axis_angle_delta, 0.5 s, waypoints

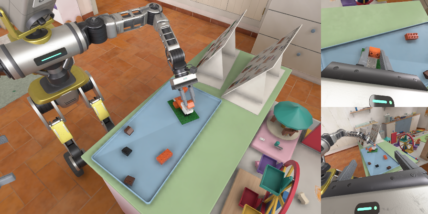R 456 -239 343, 11 98 -17, 99 -10 3, 110. L 489 390 109, 67 -19 -72, -28 -96 0, 30. Base. Camera 856 -93 774, -49 42 -76, 65 76 0

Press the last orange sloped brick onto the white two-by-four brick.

left position: -0.1 0.0 -0.8; rotation: 0.28 0.67 -0.69 0.1; gripper: 2.1
base: 0.0 0.0 0.0
